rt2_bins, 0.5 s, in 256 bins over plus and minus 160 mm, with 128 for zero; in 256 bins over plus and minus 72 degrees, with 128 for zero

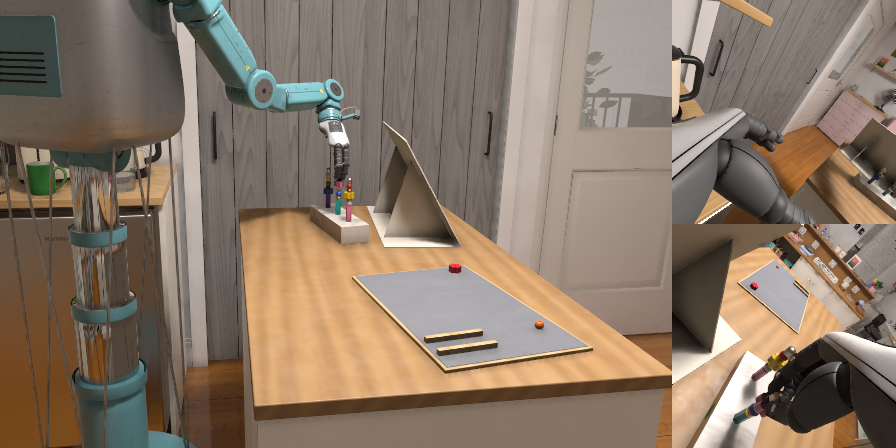R 392 -453 155, 0 0 -100, -87 -50 0, 4, tips 15 38 124, 24 58 125, 6 56 125. L 326 252 299, -8 -92 -37, -99 4 12, 96, tips 15 12 123, 21 -106 124, 4 -106 125. Base. Camera -1132 -957 463, 91 31 -27, 32 -95 2

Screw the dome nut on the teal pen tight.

0 128 128 129 128 128 127 255 127 122 130 128 130 129 128 132 129 128 128 128 128 128 128 0 128 128 128 128 128 128 128 128 128 128 128 128
